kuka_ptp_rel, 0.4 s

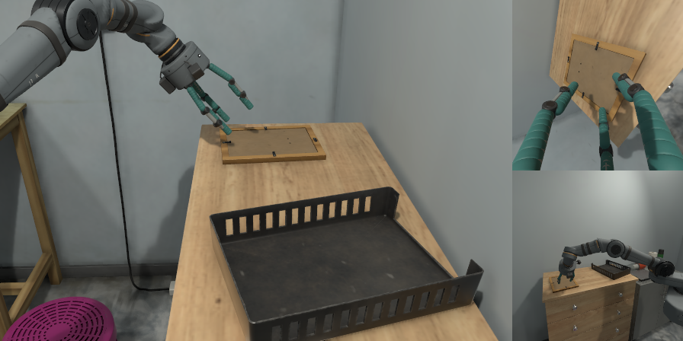R joints -12 -28 61 46 -60 70 -89, 773 279 79, 59 -25 -77, -69 -65 -32, 80. Torso joints 760. Base. Camera 296 -690 500, 43 77 -47, 87 -49 0

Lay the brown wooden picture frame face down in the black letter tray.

PTP_REL {A1 1.03, A2 0.30, A3 3.99, A4 -0.65, A5 0.00, A6 -4.04, A7 2.88}
